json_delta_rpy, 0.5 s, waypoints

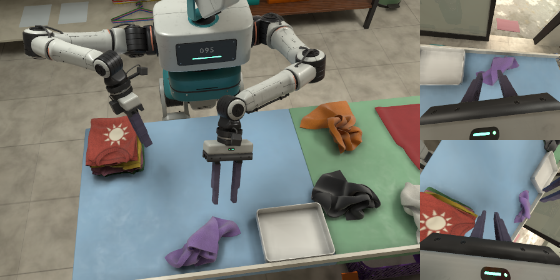R 430 -226 162, 37 25 -90, 80 40 44, 23. L 648 -14 139, 60 -14 -79, 8 -97 24, 44. Base. Camera 1165 -114 1115, -60 7 -80, 13 99 -1

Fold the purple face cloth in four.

{"right": {"position": {"x": 0.6, "y": -0.1, "z": 0.1}, "rotation": {"roll": 0.0, "pitch": 0.1, "yaw": -0.5}}, "left": {"position": {"x": 15.9, "y": -2.1, "z": -4.0}, "rotation": {"roll": 4.0, "pitch": -2.0, "yaw": -5.0}}, "base": {"forward": -0.1, "left": 0.0, "turn_left": 0.0}}
